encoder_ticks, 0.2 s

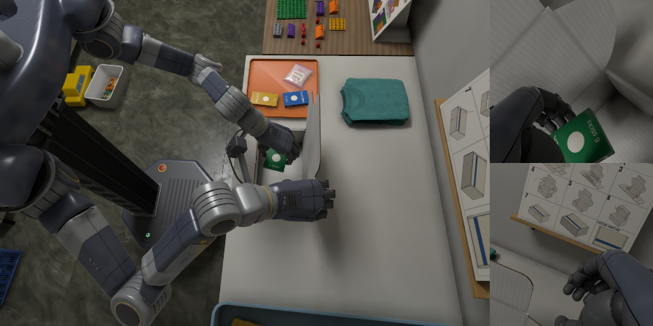R joints 40 70 -50 93 52 -73 38, 619 -155 320, 27 37 -89, 96 0 29, 26, tips 15 26 124, 21 67 125, 4 67 125, -13 68 122, -27 70 109. L joints 8 52 -53 89 20 -89 38, 547 -5 135, 0 0 -100, -98 21 0, 57, tips 15 -11 125, 21 -83 126, 4 -83 125, -12 -83 122, -28 -80 109. Torso joints 528. Base. Camera 547 -346 901, -11 38 -92, 99 9 -8
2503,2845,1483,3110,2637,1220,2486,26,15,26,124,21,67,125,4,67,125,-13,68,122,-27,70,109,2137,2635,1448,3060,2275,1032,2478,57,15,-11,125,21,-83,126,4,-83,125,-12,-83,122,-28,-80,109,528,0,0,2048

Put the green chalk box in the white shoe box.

2502,2845,1483,3110,2637,1220,2486,26,15,26,124,21,67,125,4,67,126,-13,68,122,-27,70,109,2152,2572,1422,3032,2232,1108,2472,42,16,-33,122,21,-68,125,4,-77,125,-13,-80,121,-28,-79,110,528,0,0,2048
